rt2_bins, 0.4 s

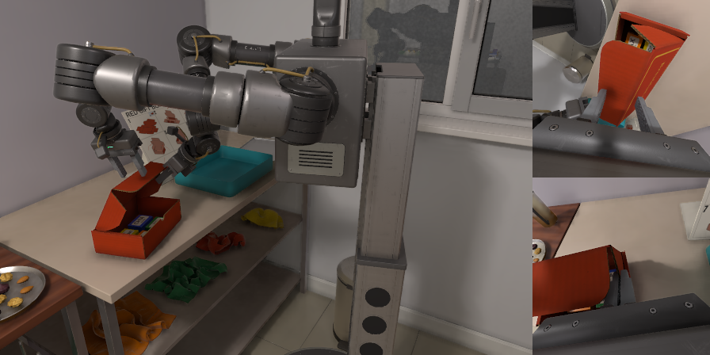R 538 -76 141, 75 0 -67, -1 -100 -2, 1. L 552 49 214, -15 -34 -93, 99 0 -15, 51. Base. Camera -33 982 649, 20 -89 -40, -98 -22 -1

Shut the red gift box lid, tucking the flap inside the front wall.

0 128 128 128 128 128 128 254 128 127 117 128 129 129 136 128 128 128
